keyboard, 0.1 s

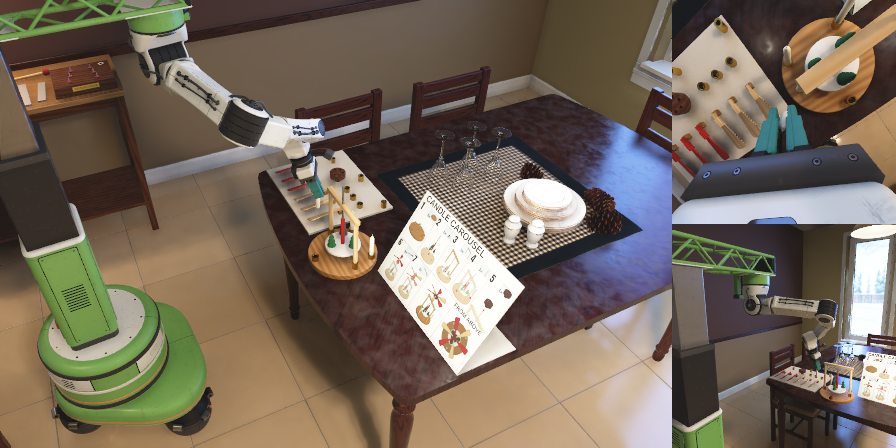R -55 1097 1434, 34 94 0, -1 0 -100, 12. Base. Camera 1264, 0 65 76, 100 0 0

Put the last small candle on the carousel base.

> a1 f2 s27 x12
